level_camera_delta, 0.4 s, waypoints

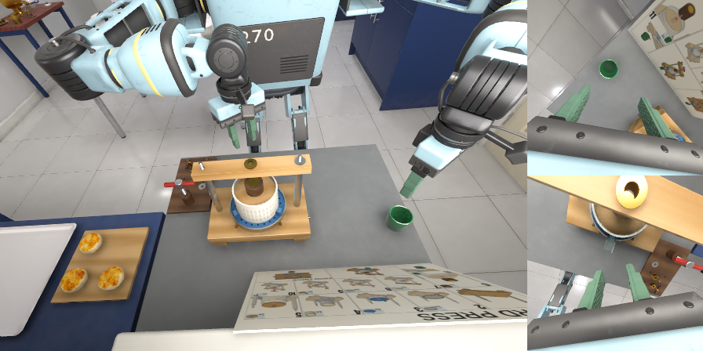R -77 393 440, 0 100 0, -83 0 -56, 36. L 290 408 300, 0 100 0, -81 0 -58, 78. Base. Camera 1340, -6 77 63, 100 8 0

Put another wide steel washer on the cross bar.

R396593547501538501500 L500500500 B500500500
